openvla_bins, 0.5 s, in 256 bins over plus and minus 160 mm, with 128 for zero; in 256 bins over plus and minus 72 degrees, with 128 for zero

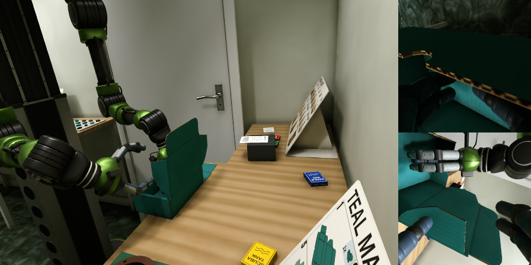R -155 91 664, 58 -12 80, -34 -94 10, 77, tips 0 -49 146, 12 46 147, -12 46 147. L -101 191 814, 8 94 -32, 58 22 78, 19, tips 0 18 145, 12 -18 147, -12 -18 147. Base. Camera 1247, -13 -94 -31

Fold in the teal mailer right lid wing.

128 128 128 128 128 128 154 128 129 128 128 128 128 128 128 128 128 128 128 128 128 128 105 128 128 128 128 128 128 128 128 128 128 128 128
